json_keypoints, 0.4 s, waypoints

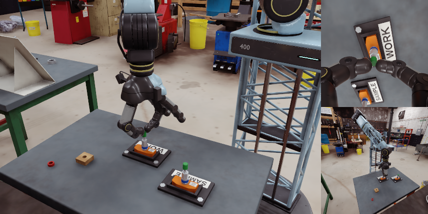R 603 -124 931, 1 0 -100, -100 9 -1, 5, tips 0 -16 158, 30 118 163, 0 12 160, -30 119 161. Camera 1070 360 1353, -66 -60 -46, -66 75 -2
{"arm": {"points": [602.6, -123.6, 1051.3, 615.8, -124.9, 931.3, 590.7, -122.6, 931.2], "thumb": [0.0, -16.4, 157.7], "index": [30.3, 118.0, 162.8], "middle": [0.0, 12.1, 159.6], "ring": [-30.3, 119.5, 161.3]}}

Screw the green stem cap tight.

{"arm": {"points": [602.8, -121.1, 1050.0, 610.7, -129.1, 930.1, 596.6, -114.9, 929.9], "thumb": [0.0, -12.3, 155.6], "index": [30.3, 116.1, 163.9], "middle": [0.0, 7.5, 157.5], "ring": [-30.3, 112.1, 166.9]}}
